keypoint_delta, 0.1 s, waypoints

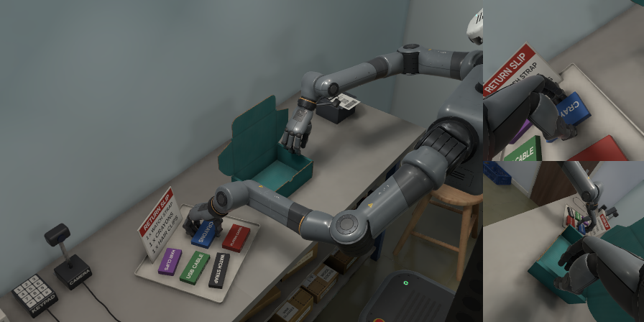R 154 1059 1327, 0 100 0, -61 0 -79, 25, tips 17 26 124, 25 67 125, 6 67 125, -14 67 121. L -157 1145 1045, 0 100 0, 92 0 -40, 53, tips 17 -8 124, 26 -77 125, 6 -77 125, -15 -77 121. Camera 1165, -3 64 77, 100 4 0

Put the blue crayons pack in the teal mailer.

R502484506497501493494500507t500501500i500499500m500499500r500500500 L501481500486501507513500495t500488500i499507499m500504499r500502500
